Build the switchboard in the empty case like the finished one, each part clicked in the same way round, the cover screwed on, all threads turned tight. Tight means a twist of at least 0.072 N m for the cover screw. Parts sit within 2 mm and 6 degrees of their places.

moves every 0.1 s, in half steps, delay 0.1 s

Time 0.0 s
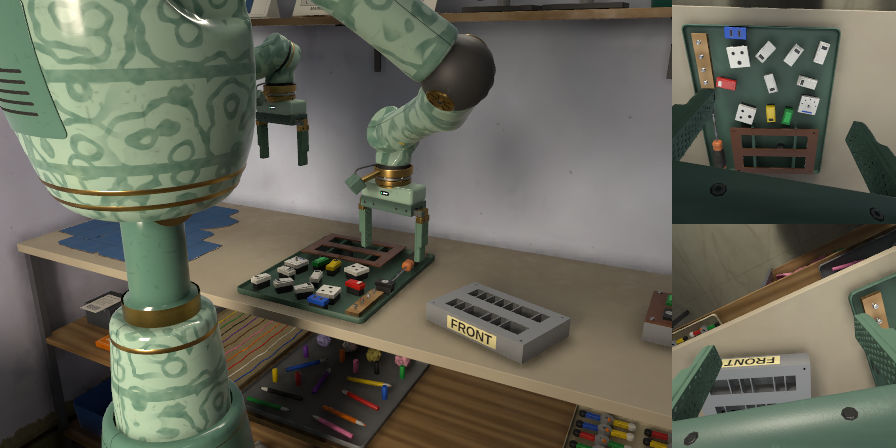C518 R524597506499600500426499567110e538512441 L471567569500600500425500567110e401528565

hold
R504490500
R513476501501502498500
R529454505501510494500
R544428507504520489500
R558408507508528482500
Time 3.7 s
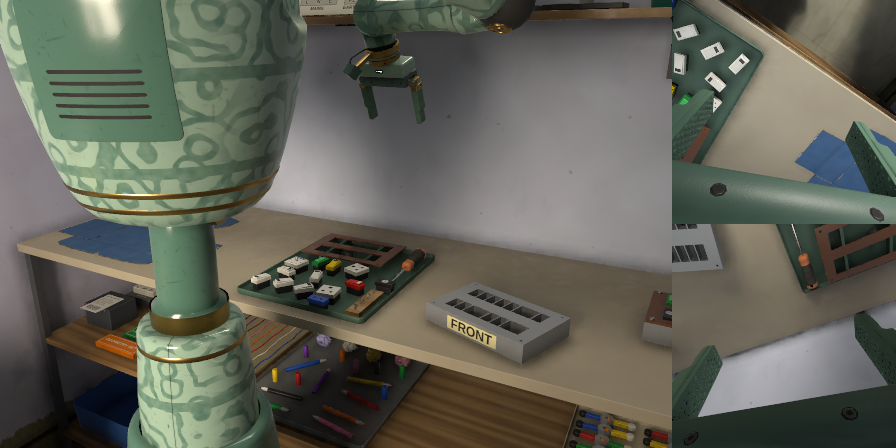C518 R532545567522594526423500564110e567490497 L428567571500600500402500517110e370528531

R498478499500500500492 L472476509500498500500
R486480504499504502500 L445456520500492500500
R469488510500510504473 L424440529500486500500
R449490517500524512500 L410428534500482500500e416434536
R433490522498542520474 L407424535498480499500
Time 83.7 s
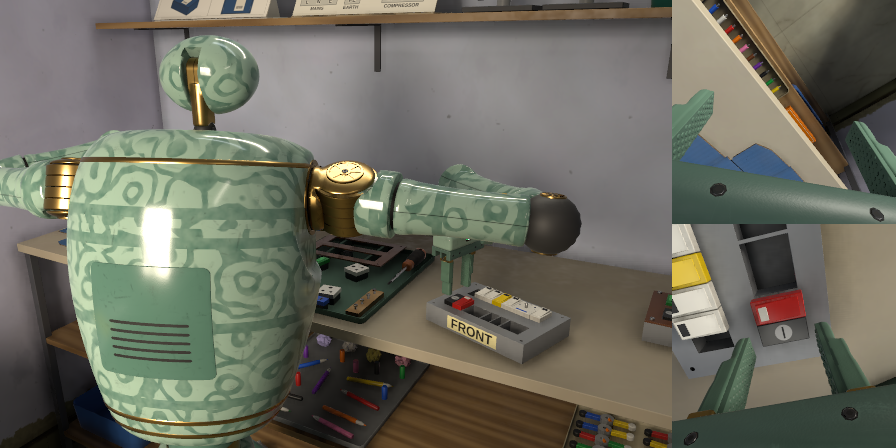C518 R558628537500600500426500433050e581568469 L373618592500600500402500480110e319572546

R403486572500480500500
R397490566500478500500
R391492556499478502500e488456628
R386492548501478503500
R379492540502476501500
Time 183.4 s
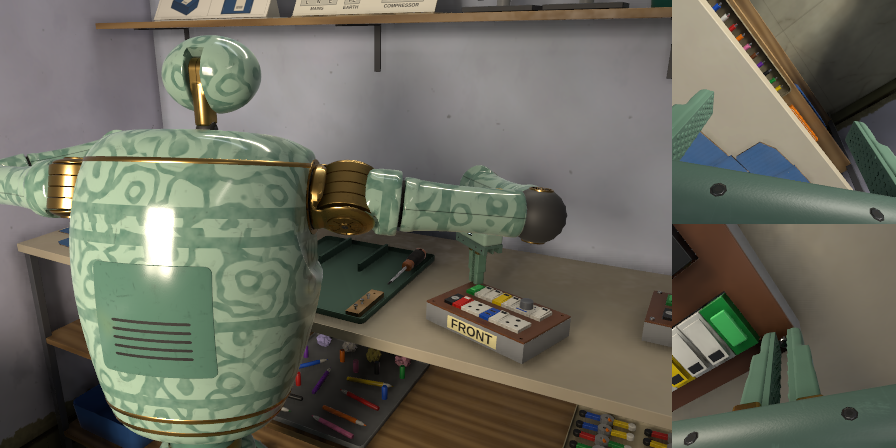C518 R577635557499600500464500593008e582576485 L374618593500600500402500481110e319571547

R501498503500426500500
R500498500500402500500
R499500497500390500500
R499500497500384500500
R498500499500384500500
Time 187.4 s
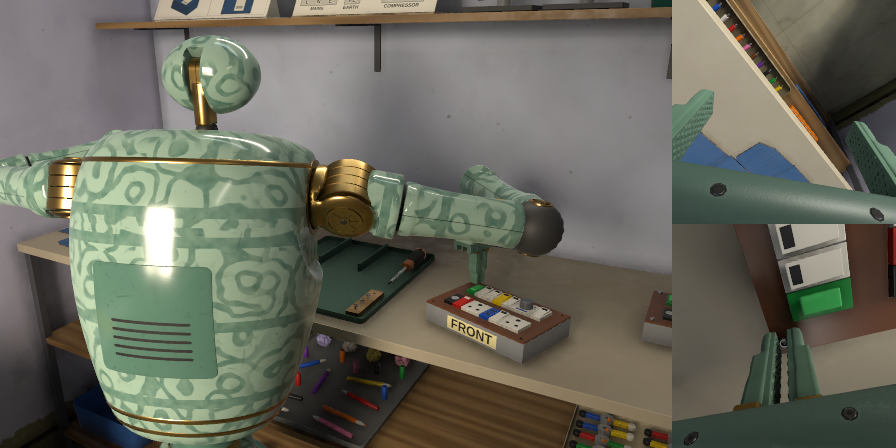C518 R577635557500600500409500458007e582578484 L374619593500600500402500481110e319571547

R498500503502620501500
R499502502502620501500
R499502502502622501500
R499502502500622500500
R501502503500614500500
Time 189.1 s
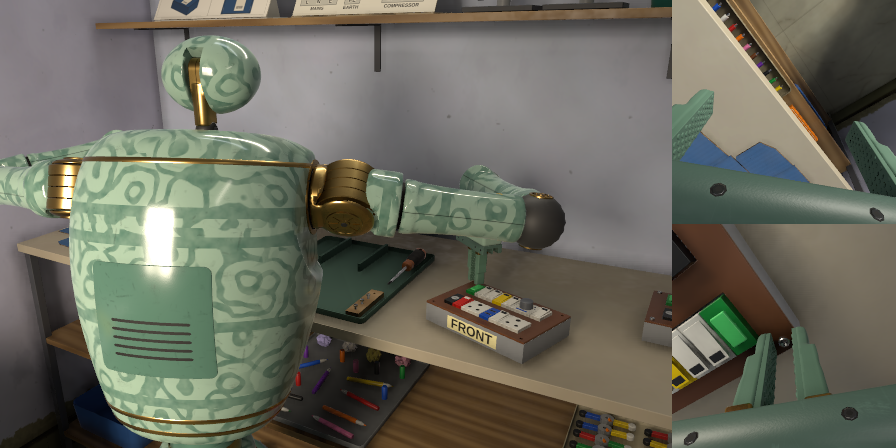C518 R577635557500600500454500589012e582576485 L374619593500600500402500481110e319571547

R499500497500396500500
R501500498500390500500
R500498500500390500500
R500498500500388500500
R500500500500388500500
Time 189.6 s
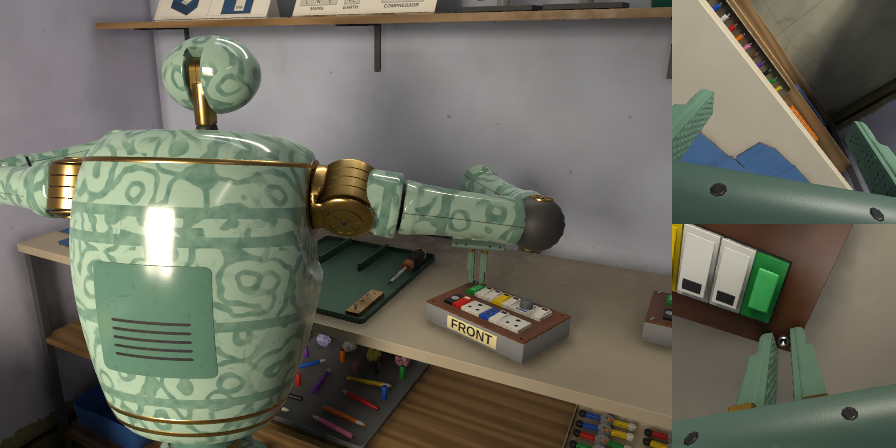C518 R577635557499600500400499508012e582577484 L374619593500600500402500481110e319571547

R500500500500388500500
R498500499500390500500
R499498497500390500500
R501498498500388500500
R500500500500388500500
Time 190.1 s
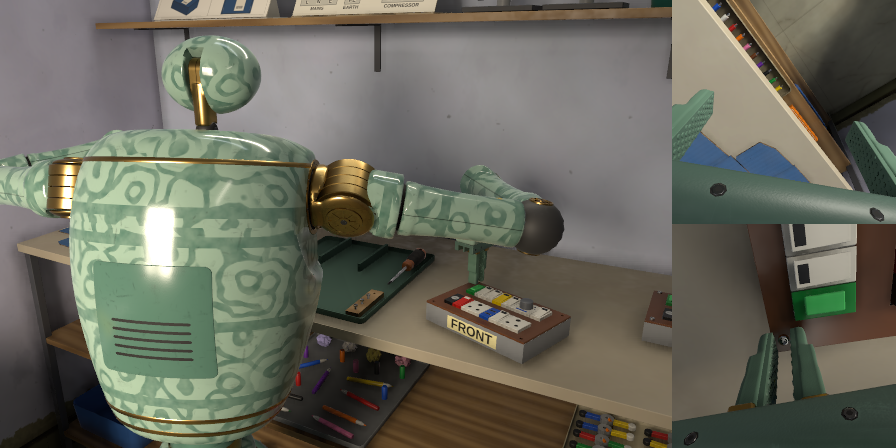C518 R577635557499600500444499417012e582579484 L374619593500600500402500481110e319571547

R500498500500390500500
R500498500500390500500
R498500499500390500500e497516498
R498500499500388500500
R501500498500388500500
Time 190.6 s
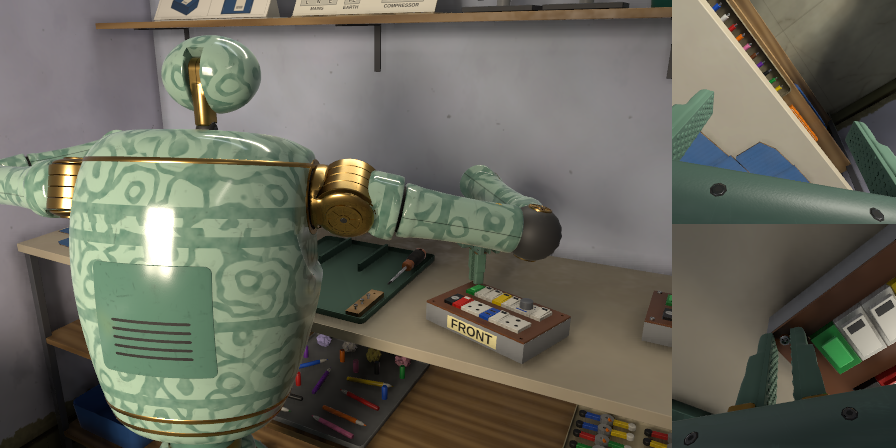C518 R577635557500600499543500410012e581582485 L374619593500600500402500481110e319571547

R500498500500390500500
R500498500500390500500
R500498500502388501500
R500500500502390501500e494522499
R498500499500390500500
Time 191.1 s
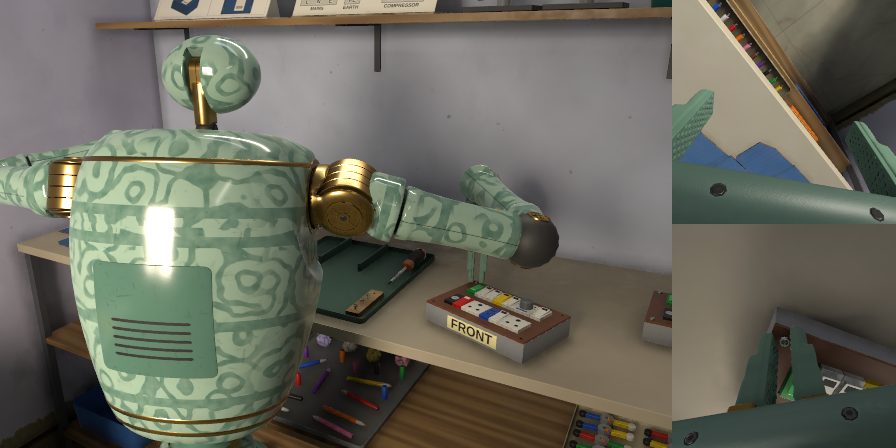C518 R577635557499600500600501493012e580586485 L374619593500600500402500481110e319571547

R499500497500392500500
R500498500500406500500
R500498500500430500488
R500500500500490500500e497508501
R501500498500550500500e503494499
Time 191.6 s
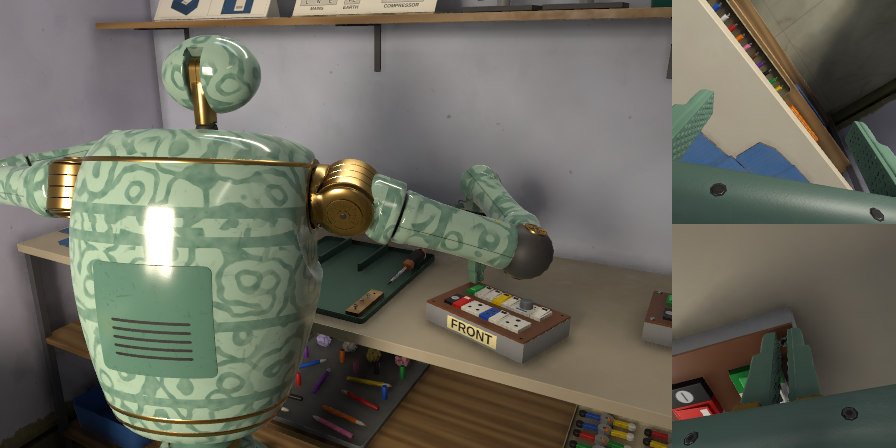C518 R577635557499600500583501555007e579590485 L374619593500600500402500481110e319571547

R501498498500590500500
R499498497500610500500
R499498497500618500500
R499498497498620499500
R498498499498620499500
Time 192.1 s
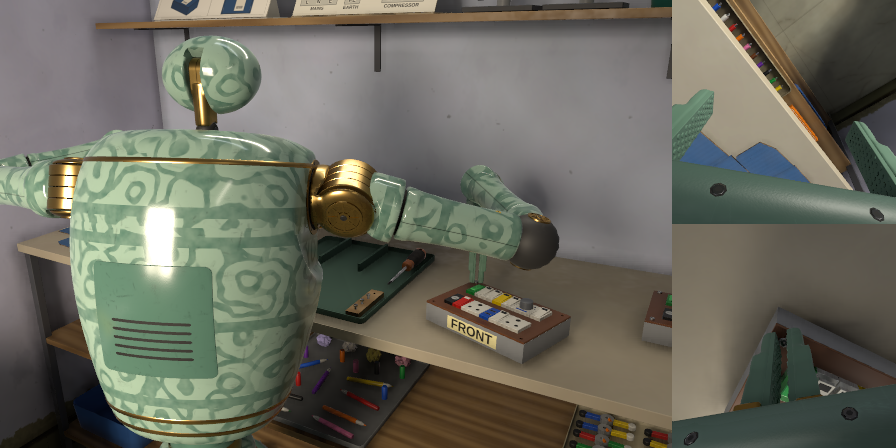C518 R577635557500600500592500460007e581584485 L374619593500600500402500481110e319571547

R498498499500618500500
R497498498502620501500
R497498498500618500500
R498498499500620500500
R498498499500620500500
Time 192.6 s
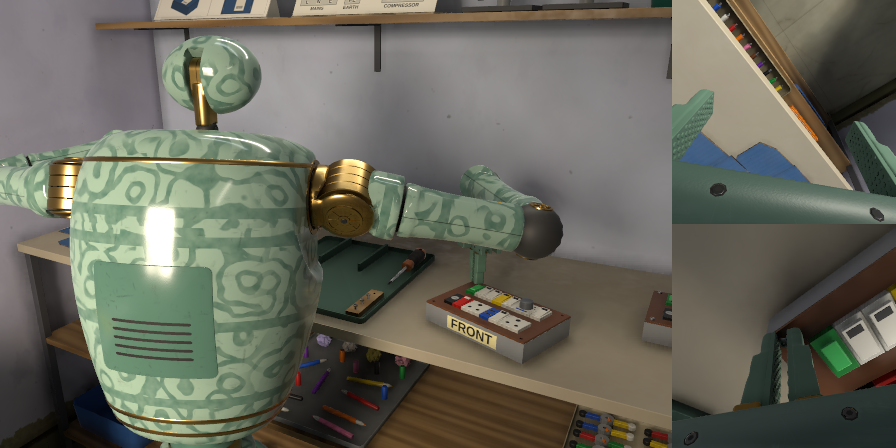C518 R577635557500600500504500400007e582580484 L374619593500600500402500481110e319571547

R498498499502618501500
R497498501502616501500
R497498501500620500500
R497498501500620500500
R499498502502620501500
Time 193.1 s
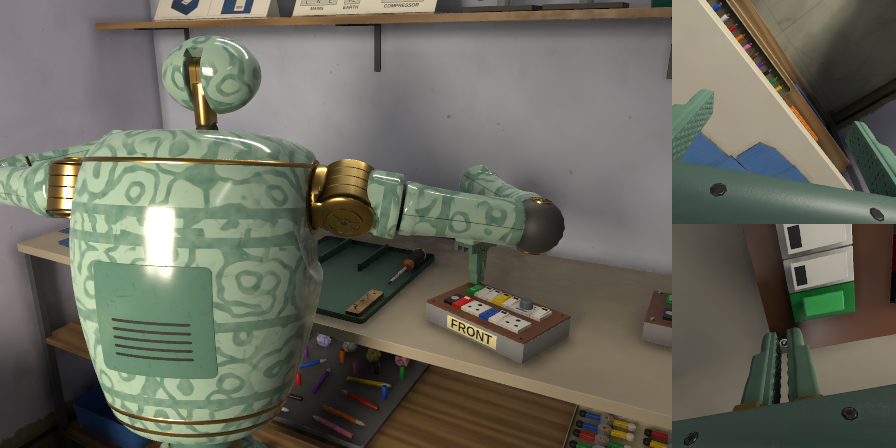C518 R577635557500600499412500453007e582577485 L374619593500600500402500481110e319571547

R499498502502618501500
R499498502502620501500
R499498502502616501500
R501498503501600498500
R501498503500580500500
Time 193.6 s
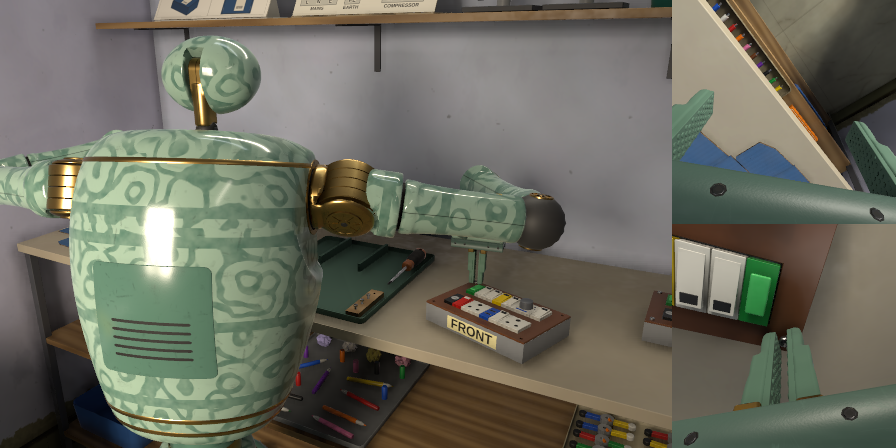C518 R577635557500600499416500555007e582576485 L374619593500600500402500481110e319571547

R502498501502546501500
hold
R502498501501502498500
hold
hold
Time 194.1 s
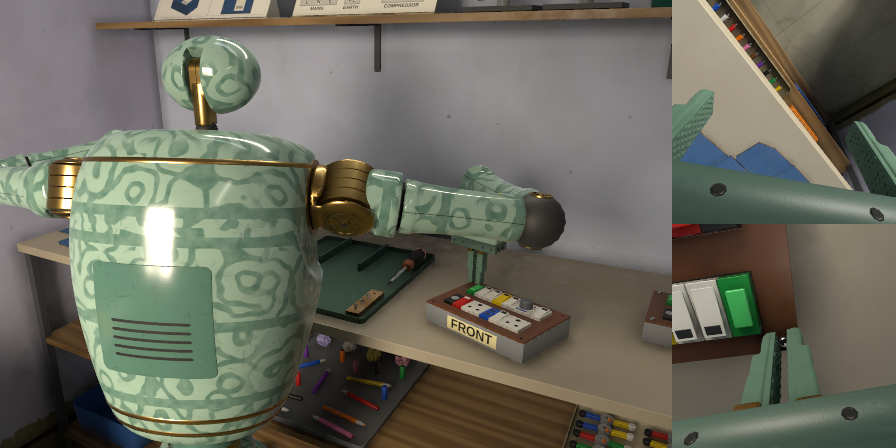C518 R576635557500600499430500571007e582576485 L374619593500600500402500481110e319571547

R502498501500480500510
R502498501500460500505
R500498500501444498500
R498500499501436498500
R499500497500442500500
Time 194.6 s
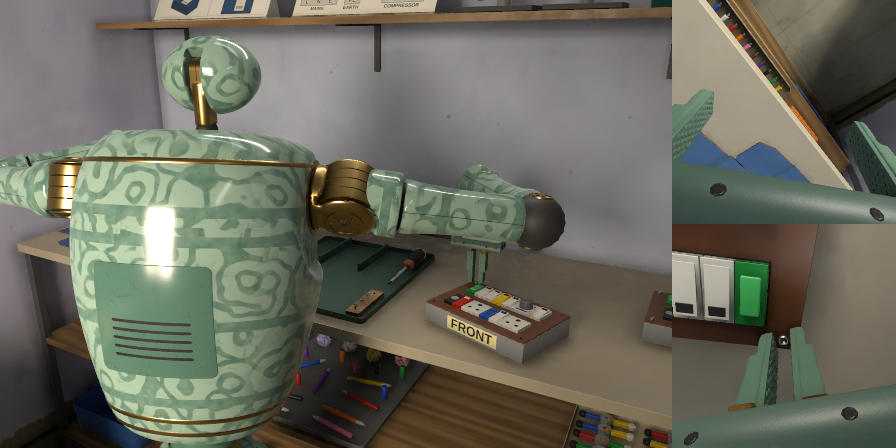C518 R577635557500600500408500539012e582576485 L374619593500600500402500481110e319571547

R501500498500458500488
R500498500500498500500
R500498500500540500500
R500498500500558500500
R501498498500556500500
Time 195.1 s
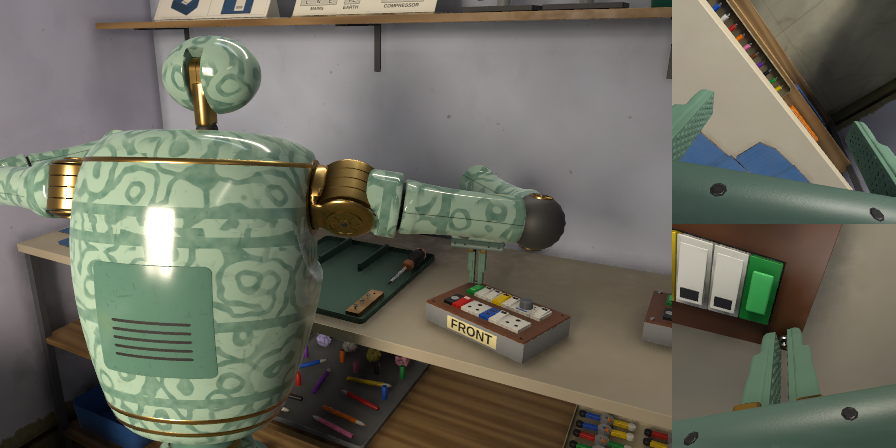C518 R577635557500600500411500546007e582576485 L374619593500600500402500481110e319571547

R501498498500534500500
hold
R501498498500502500500
hold
R501498498500506500500
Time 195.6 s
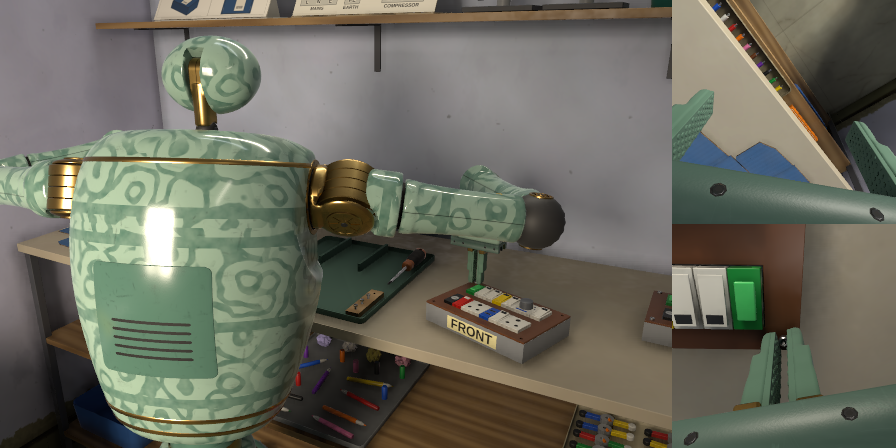C518 R577635557500600500420500559007e582576485 L374619593500600500402500481110e319571547

R501498498501538498500
R501498498501572498500
R501498498500594500500
R501498498500600500500
R501498498500586500500
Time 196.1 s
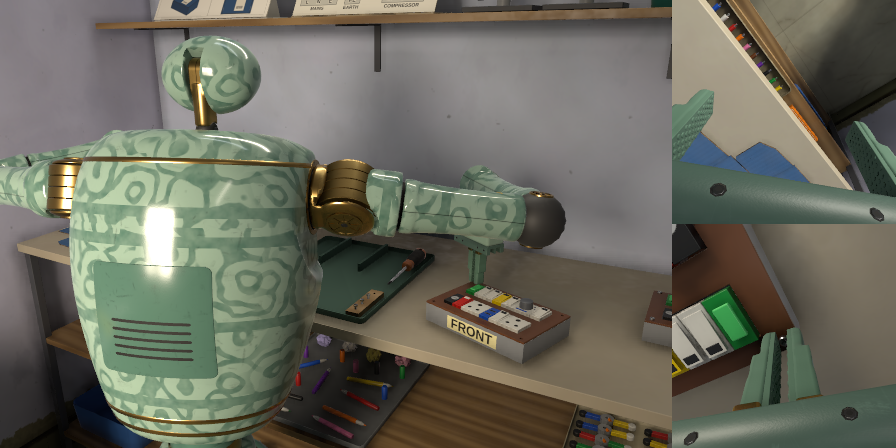C518 R577635557500600500472500596007e582575484 L374619593500600500402500481110e319571547

R499498497500562500500
R498498499500532500500
hold
hold
R499498497500500500500
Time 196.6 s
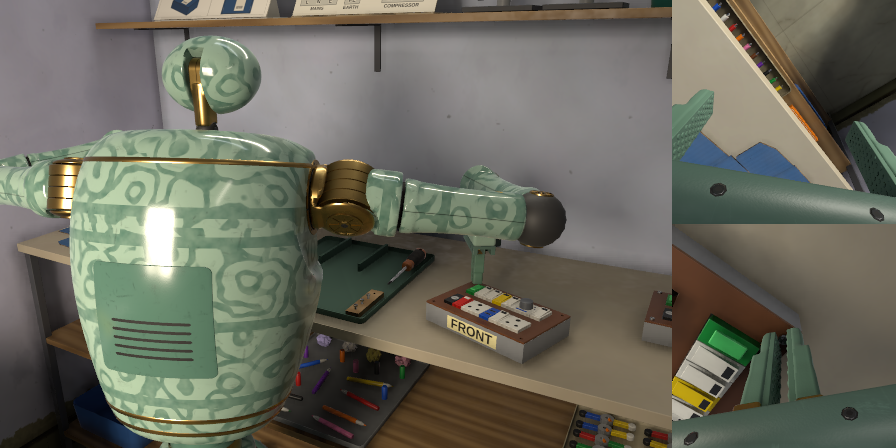C518 R577635557500600500501500600007e582575484 L374619593500600500402500481110e319571547

hold
R499498497500482500510
R498498499500452500505
R498498499500422500500
R498500499500400500500
R500500500500386500500
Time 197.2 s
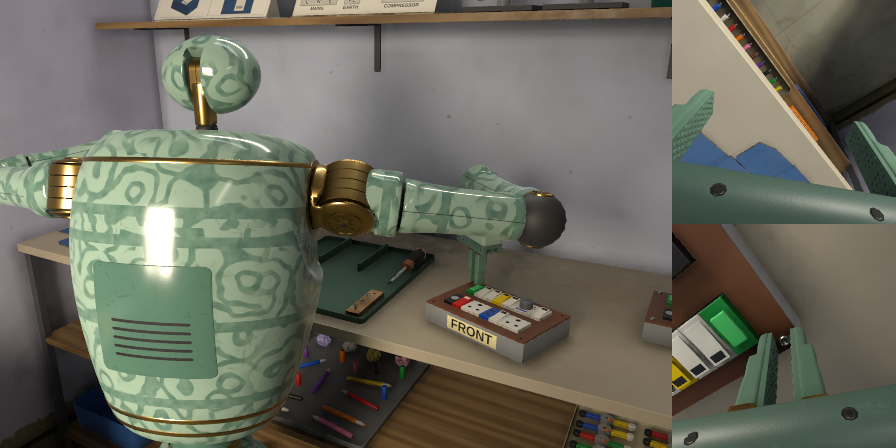C518 R577635557500600500450500587012e582575484 L374619593500600500402500481110e319571547

R501500498498382499500
R501498498500382500500
R500500500500382500500
R500500500500384500500
R500500500500382500500
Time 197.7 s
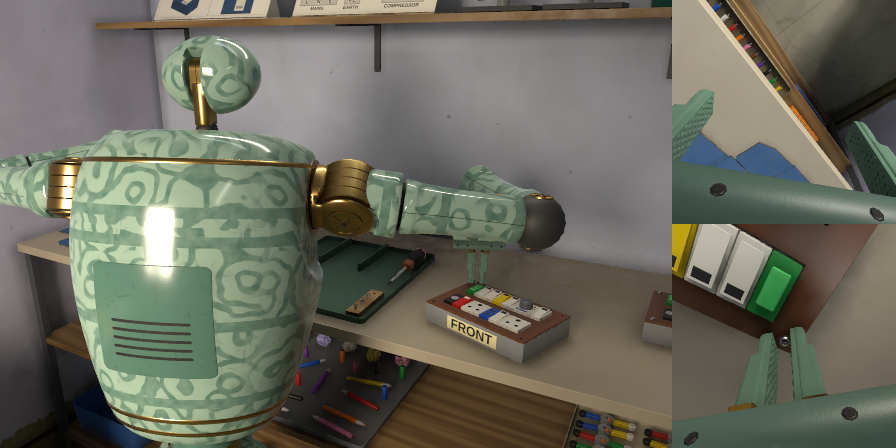C518 R577635557500600500400500493012e582576484 L374619593500600500402500481110e319571547

R501498498500384500500
R501498498500382500500e497514501
R500500500500390500500
R500500500500410500500
R501500498501452498488
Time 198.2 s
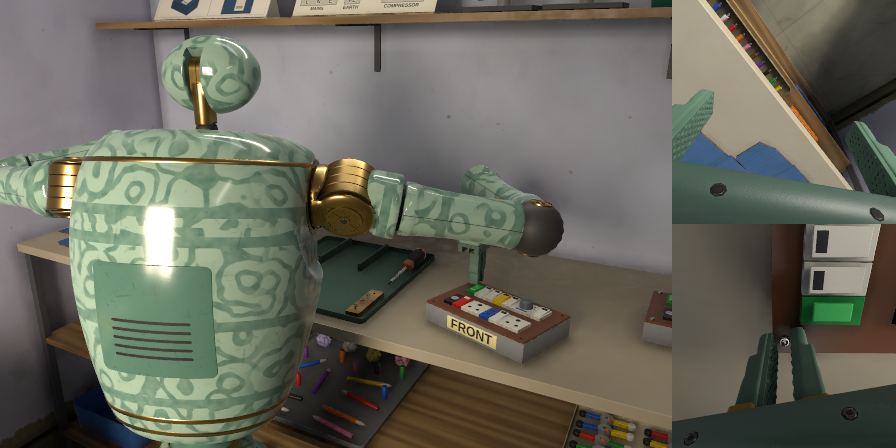C518 R577635557499600500453500412012e582579484 L374619593500600500402500481110e319571547

R499500497501508498500
R500498500500554500500
R500498500500580500500
R500498500500584500500
R501498498500574500500
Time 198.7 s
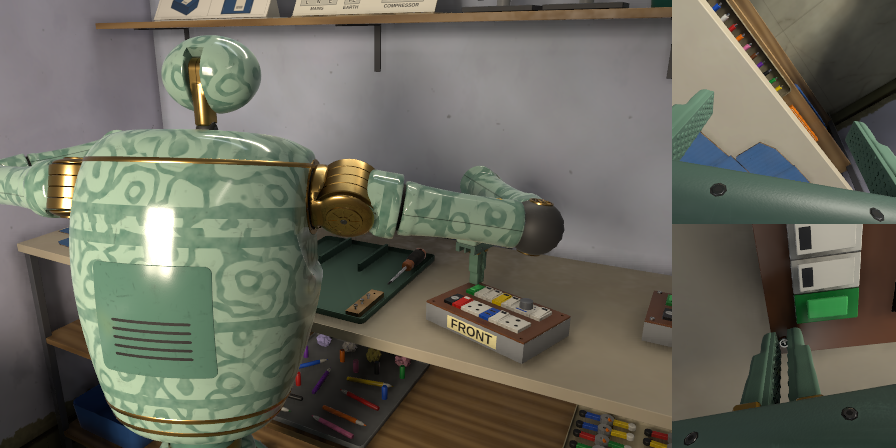C518 R577635557500600500420500440007e582578484 L374619593500600500402500481110e319571547

R501498498500550500500
R500498500500522500500
R500498500
hold
hold
R500498500500526500500
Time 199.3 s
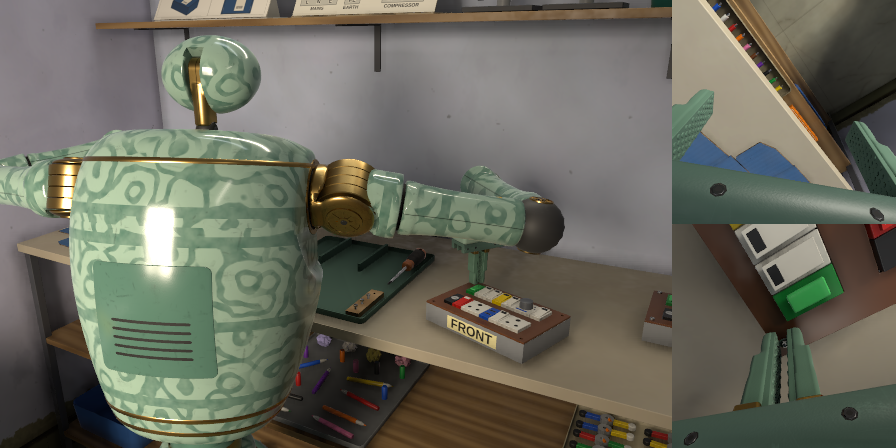C518 R577635557499600500408499460007e582578484 L374619593500600500402500481110e319571547

R500498500501548498500
R500498500501548498500
R500498500500538500500
R500498500500522500500
R501498498500508500500
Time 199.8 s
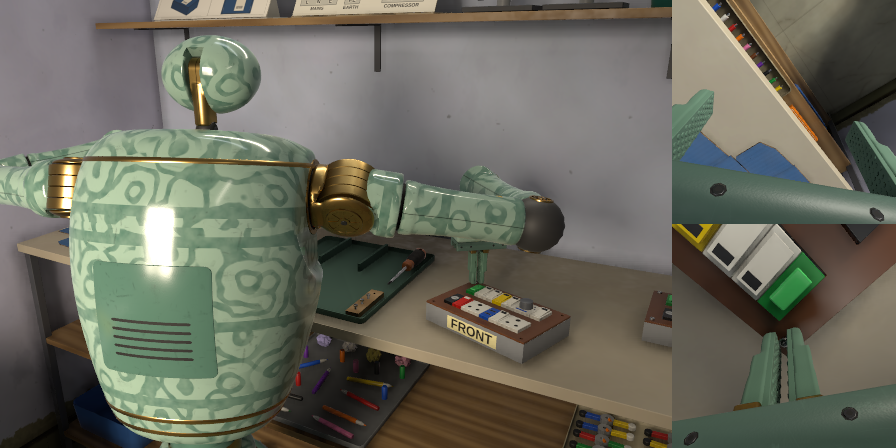C518 R577635557500600499400500493007e582577484 L374619593500600500402500481110e319571547

hold
hold
R501498498500528500500
R501498498501556498500
R500498500501556498500
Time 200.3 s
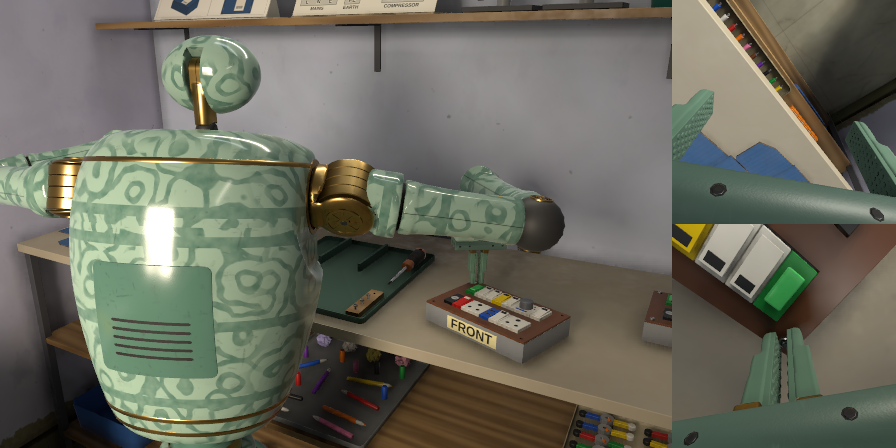C518 R577635557499600500400499509007e582577484 L374619593500600500402500481110e319571547

R502498501500544500500
R503498499500526500500
hold
hold
R501498498500500500510
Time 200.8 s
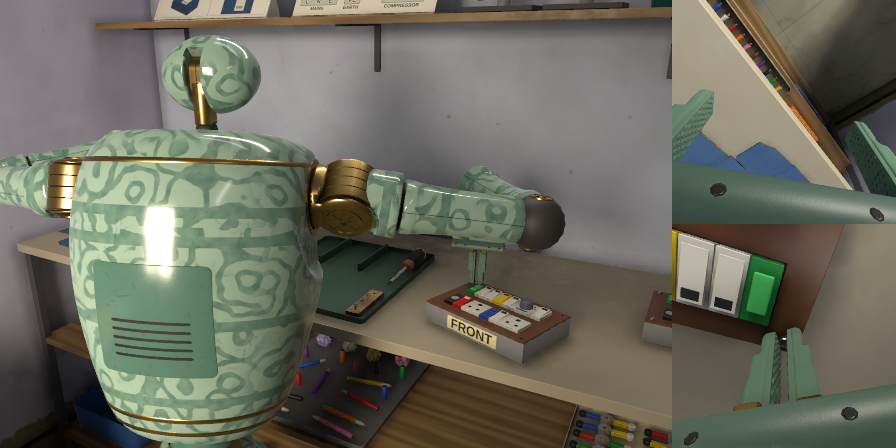C518 R577635557500600500407500536007e582576484 L374619593500600500402500481110e319571547

R501498498500500500505
R498496499
R498484499
R496470500500498500500
R478468499500488500500
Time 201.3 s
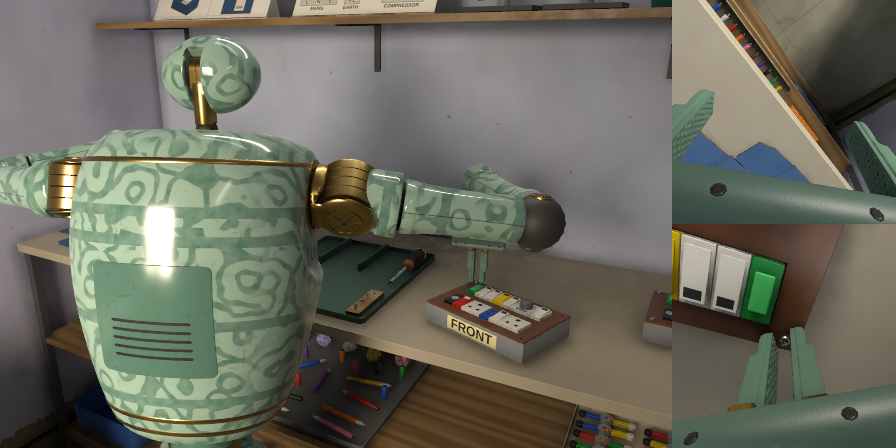C518 R577633557500600500407500535012e582575484 L374619593500600500402500481110e319571547

R457472499500474500500
R429480497500450500500
R403486496500428500504
R387494497500408500500
R382496498499398502500
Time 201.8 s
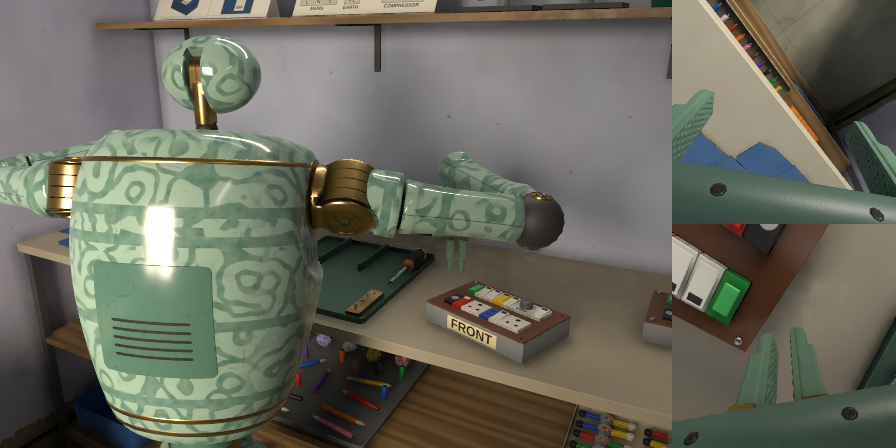C518 R559627556500600500400501492016e582579488 L374619593500600500402500481110e319571547

R380496497499392502500
R385498497500396500500
R392502497500406500500e470550570
R402506498498418499500e465548570
R419520498497434501500
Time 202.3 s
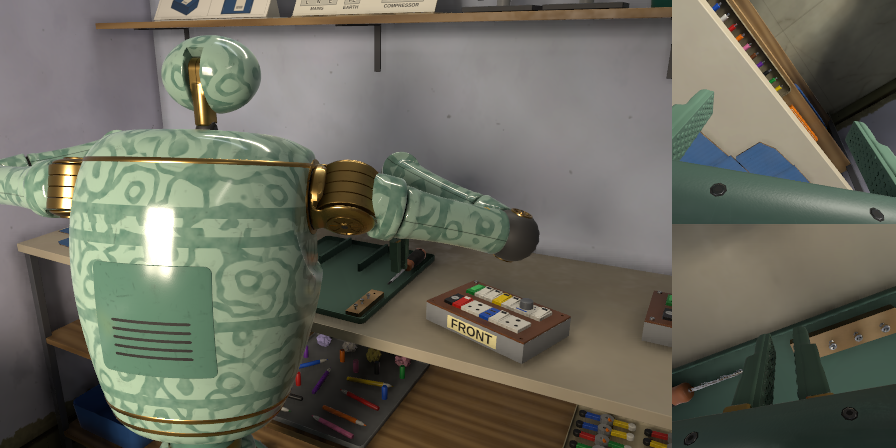C518 R528627555500600500450501413016e575592506 L374619593500600500402500481110e319571547

R441530499499450502500
R465534497500468500500
R485530498500484500500
R497516498
R499506497502498501500
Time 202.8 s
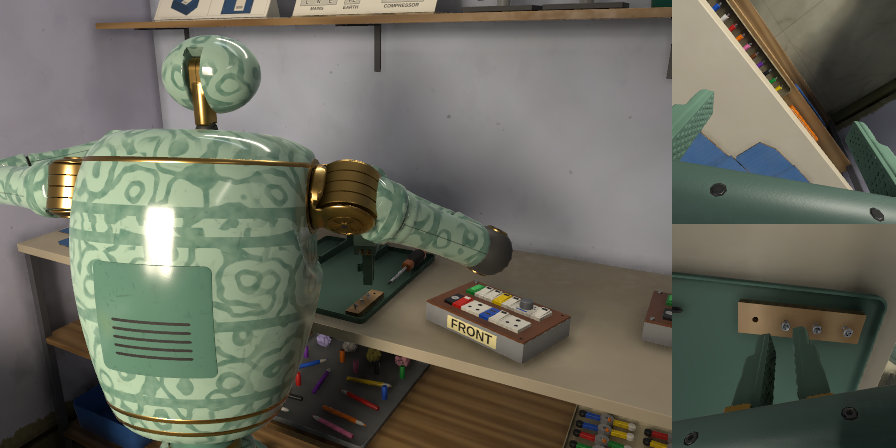C518 R516635555500600500482500402016e569600510 L374619593500600500402500481110e319571547

R500500500
R500498500
R500500500
R501512498
R501524498
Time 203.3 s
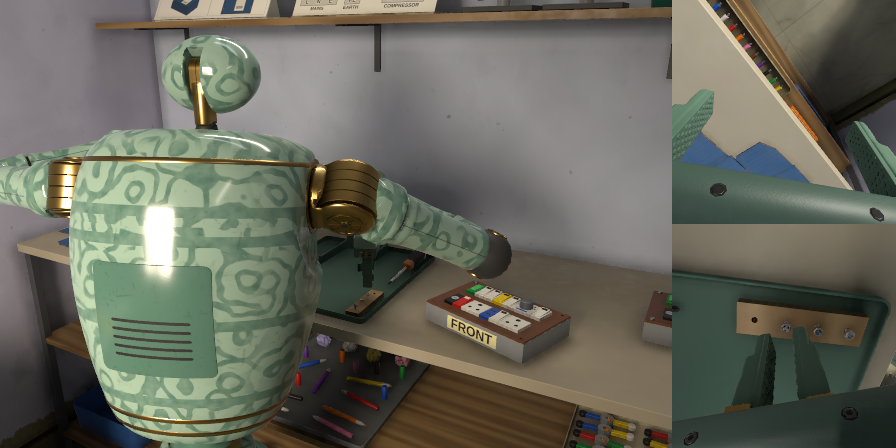C518 R516635555500600501483501402016e569601509 L374619593500600500402500481110e319571547

R499528497
R498526499e488526489
R500516500e492520493
Re497506498
R501498498500500500500
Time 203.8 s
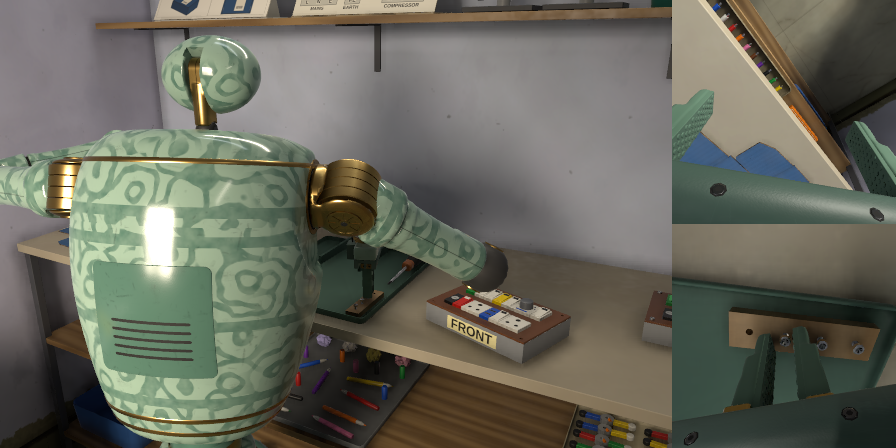C518 R516642555500600500482500402016e567606507 L374619593500600500402500481110e319571547

R499498497500500500484
hold
R500500500
hold
hold
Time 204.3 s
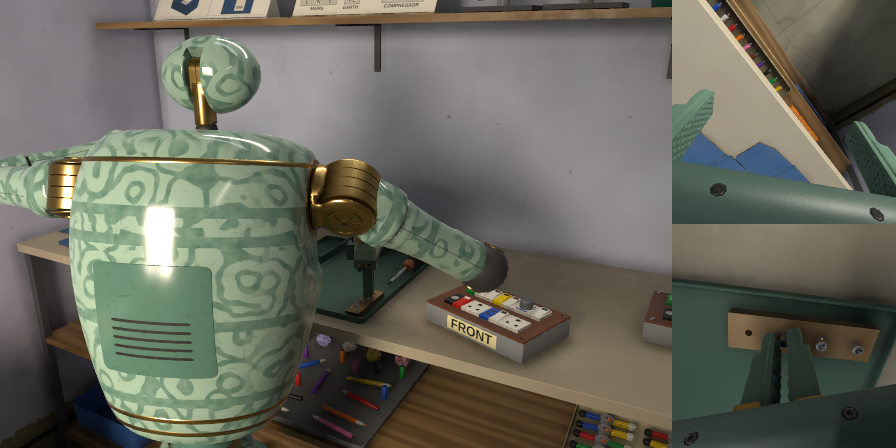C518 R516641555500600500482500402007e567606507 L374619593500600500402500481110e319571547

hold
R500484500
R501468498
R506456497500492500500
R515452494500482500500
R531454490500470500500
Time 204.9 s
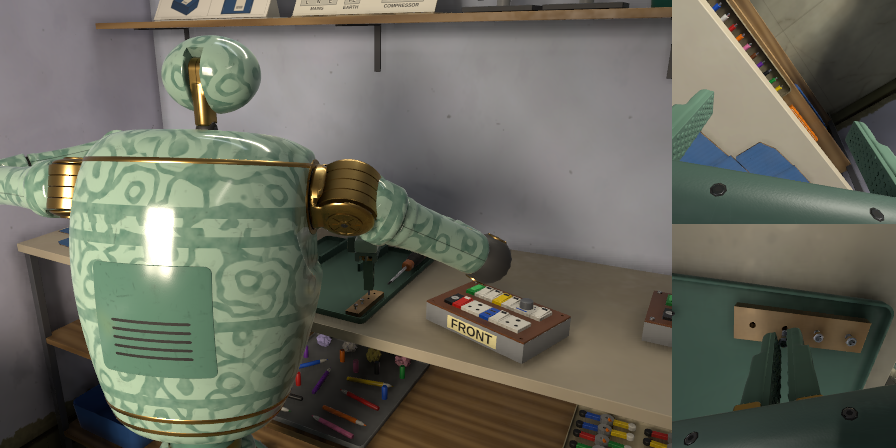C518 R517634555500600501487501401007e571599509 L374619593500600500402500481110e319571547

R547460485497462501500
R566468477497452501500
R577476470500440500500
R581486463501434498500
R576494458499434497500e522464411
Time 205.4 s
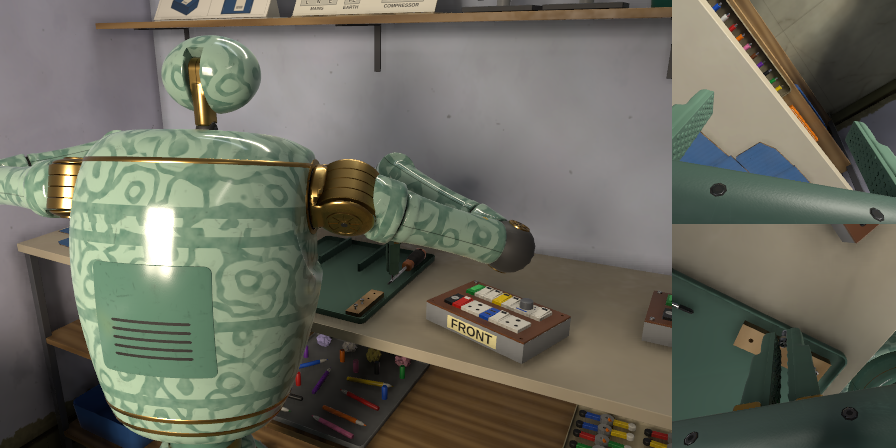C518 R534625549499600501531501405007e578591492 L374619593500600500402500481110e319571547

R572496458498434499500e517458413
R564494460498440499500e510460421
R553496463500446500500e499488433
R547498465501450498500e486522447
R553498459501444498500e475546447
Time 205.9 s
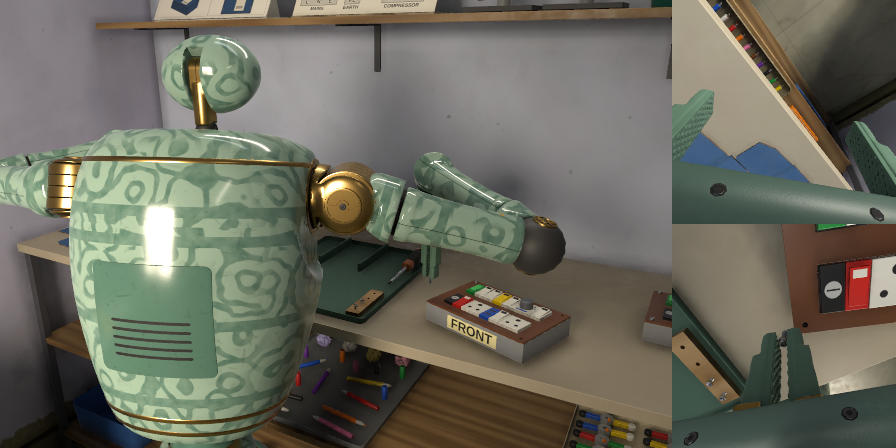C518 R551624538499600500577501436007e579587472 L374619593500600500402500481110e319571547

R566496439498424499500e467550429
R581496417498408499500e458536410
R582496406498402499500e456518402
R576496401499402497500e452508409
R568500398498410499500e448508416
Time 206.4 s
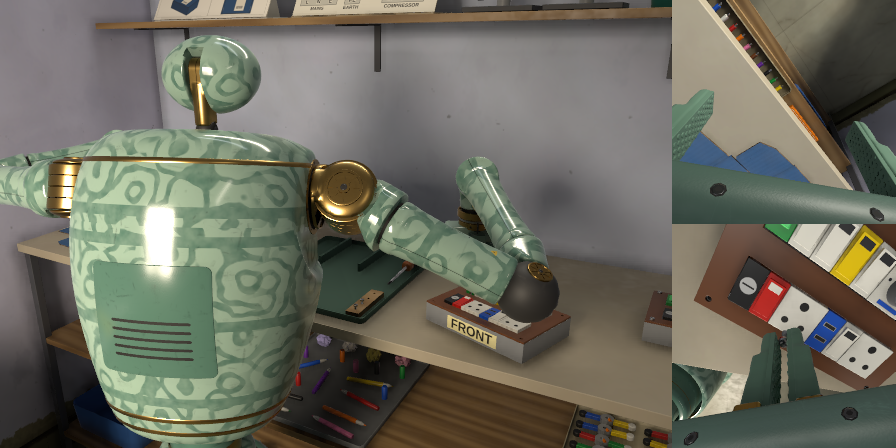C518 R571623518499600501600501509007e568596449 L374619593500600500402500481110e319571547

R560504396498418499500e444506423
R545512408498434499500e445516442
R531518428498452499500e452532466
R518524455498470499500e463540488
R507524479498486499500e476536502
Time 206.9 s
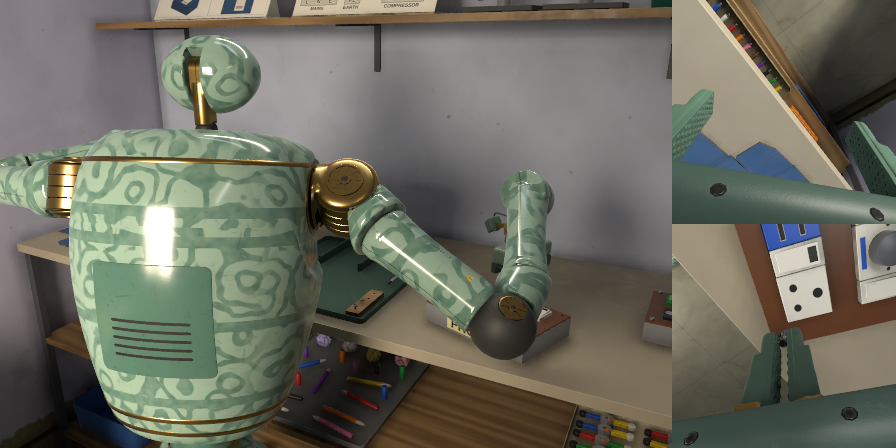C518 R583625495500600501576500566007e554602436 L374619593500600500402500481110e319571547

R502516492
hold
hold
R500500500500502500500
R499498497500518500500
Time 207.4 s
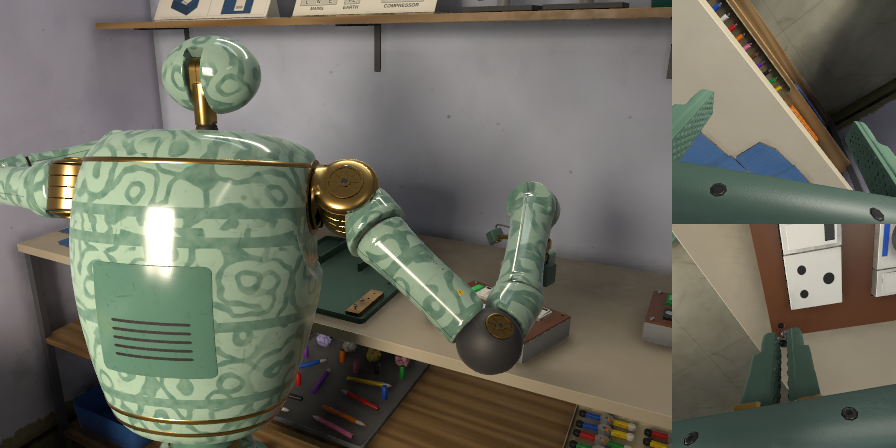C518 R584628494500600500573500568007e553604437 L374619593500600500402500481110e319571547

R499498497500536500500e501484487
R497500498502548501500
R497500496502556501500
R499500497500552500500
R498500499500542500500
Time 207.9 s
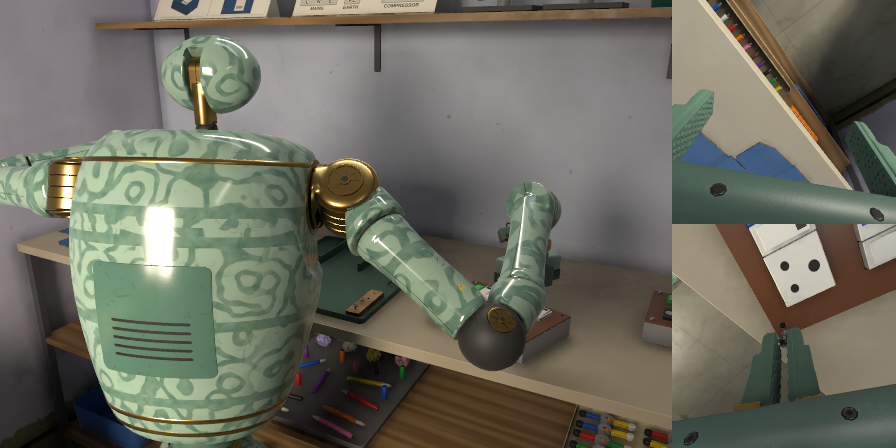C518 R584628493500600500594500535007e553600434 L374619593500600500402500481110e319571547

R498500499500524500500
hold
hold
hold
R500504500
R498508499
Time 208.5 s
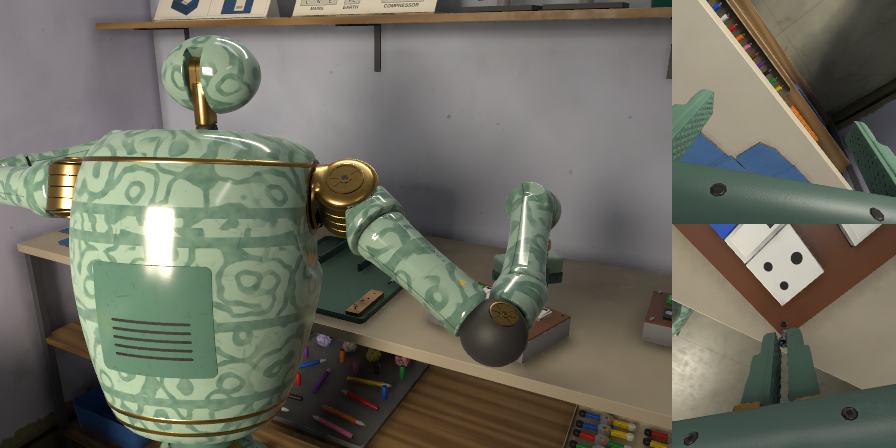C518 R584628493500600500598500520007e553599433 L374619593500600500402500481110e319571547

R498510499
R500510500
R501510498
R501510498
R500510500
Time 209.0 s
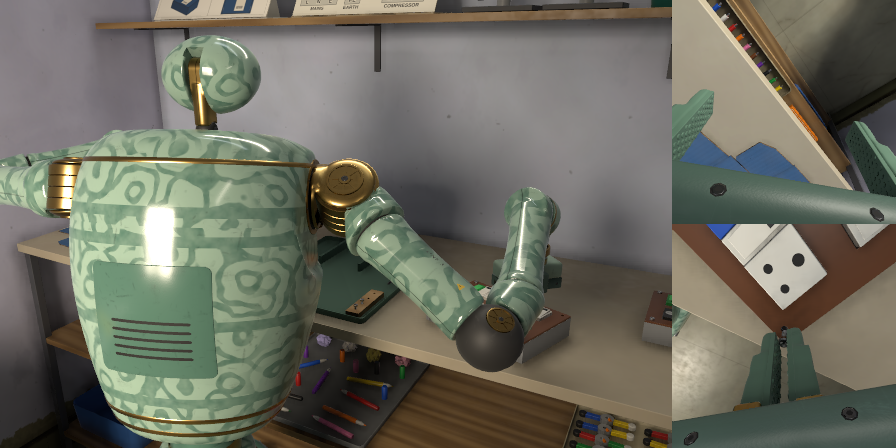C518 R583631493500600500598500521007e552602434 L374619593500600500402500481110e319571547

R500510500
R498510499
R498508499
R500508500
R500510500
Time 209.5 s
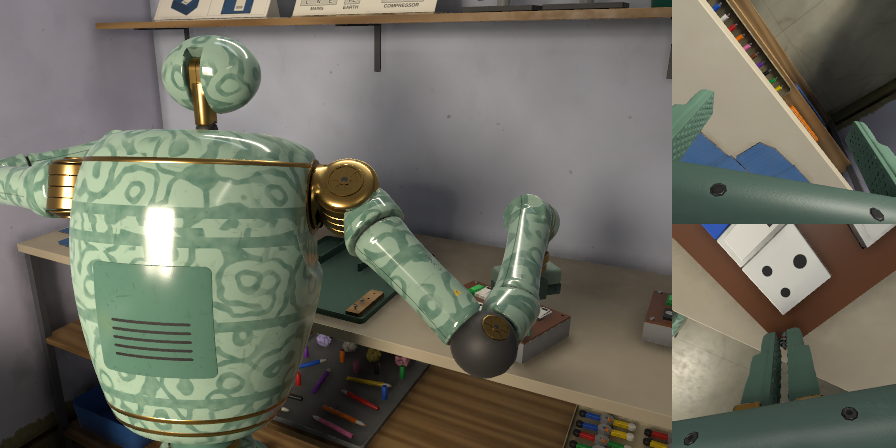C518 R583634493500600500598500520007e550605434 L374619593500600500402500481110e319571547

R501508498
R500498500
R500500500
hold
hold
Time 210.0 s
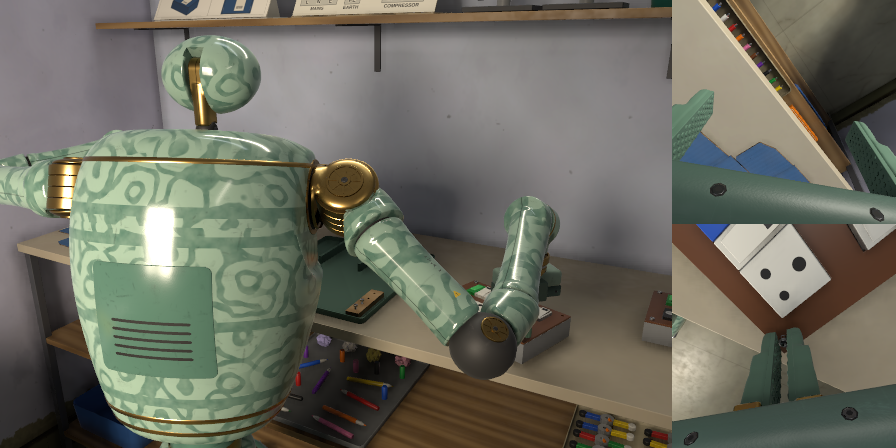C518 R583634493500600500598500521007e550605434 L374619593500600500402500481110e319571547

hold
R500500500
R500502500500506500500
R500502500500532500500
R500500500500562500500
R500500500500588500500e505478487
R500500500500604500500
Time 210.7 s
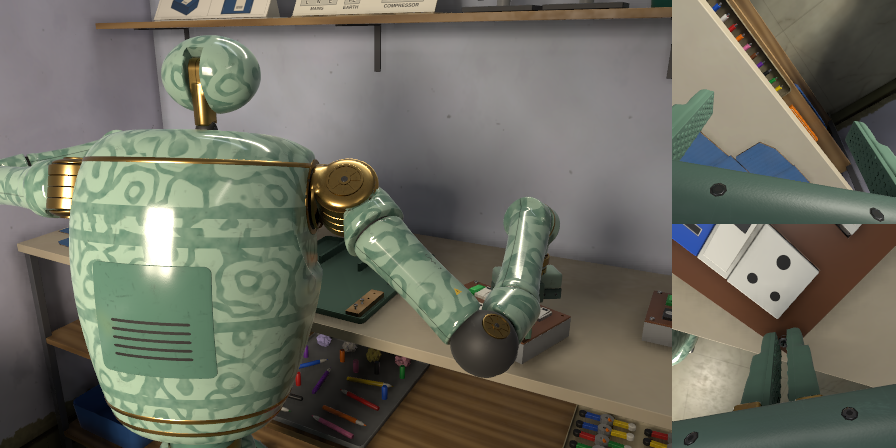C518 R584635493500600500599500488007e551601433 L374619593500600500402500481110e319571547

R500500500500612500500
R498500499500616500500
R498500499500616500500e509464489
R497502501500614500500
R497502501500614500500e506470490
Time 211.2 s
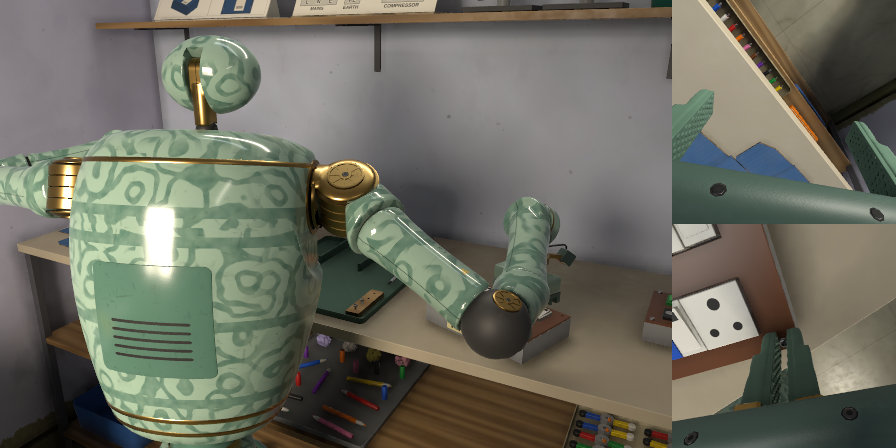C518 R584635493500600500537500407007e553591429 L374619593500600500402500481110e319571547

R497502501502614501500e500490496
R497502501502614501500e500498500
R497502501502614501500e500498500
R499502502502614501500e497508501
R499502502502614501500e499506502
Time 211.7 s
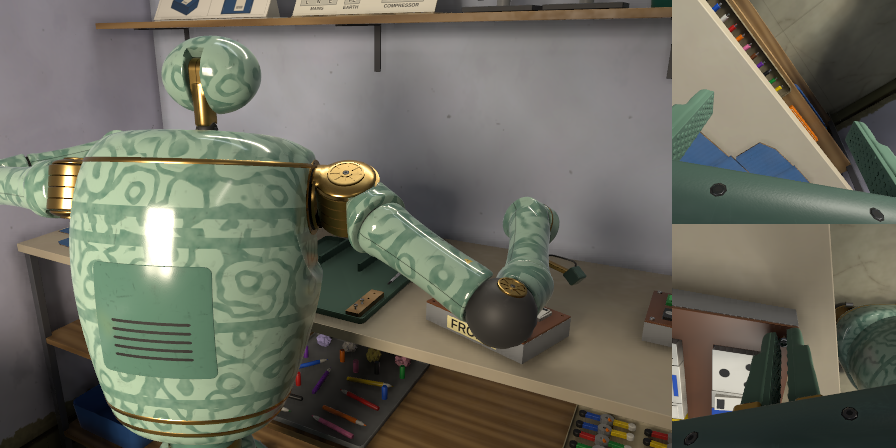C518 R584635493501600500435500424007e554589428 L374618593500600500402500481110e319571547

R499502502502614501500e500500500
R499502502502614501500e497508501
R499502502502616501500e500500500
R499502502502614501500e500500500
R499502502502612501500e498510503
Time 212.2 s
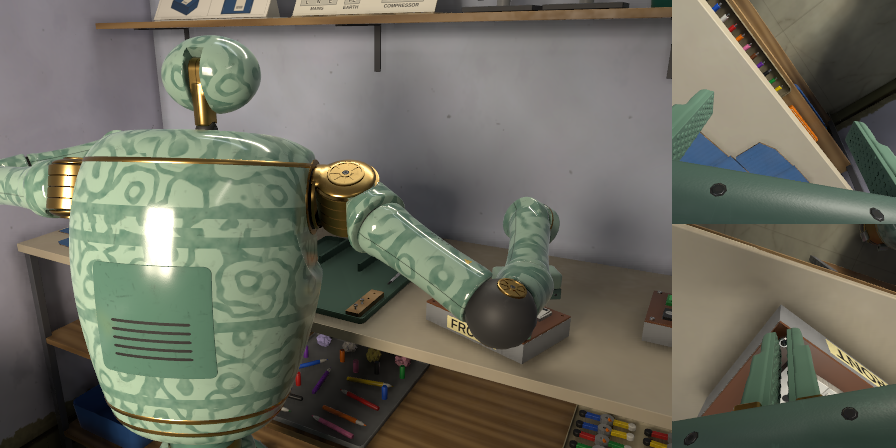C518 R584635493501600500402501522007e554588428 L374619593500600500402500481110e319571547

R499502502502614501500e499504502
R499502502502616501500e499504502
R499502502502616501500e498502499
R499502502502614501500e498502499
R499502502502614501500e496510500
